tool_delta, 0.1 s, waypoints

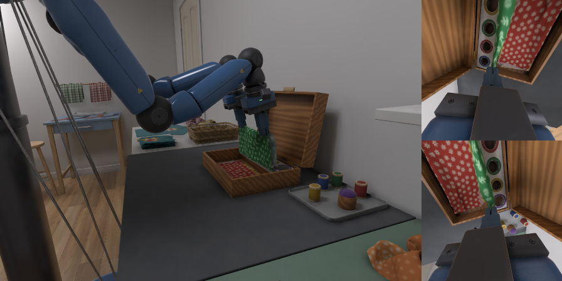R 166 160 746, 21 97 7, 93 -22 29, 2. L 116 161 905, 21 97 7, -93 22 -29, 2. Base. Camera 332, -1 24 97, 100 4 0

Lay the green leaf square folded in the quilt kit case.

R500494518501500500502 L500506519499500500502 B500500500
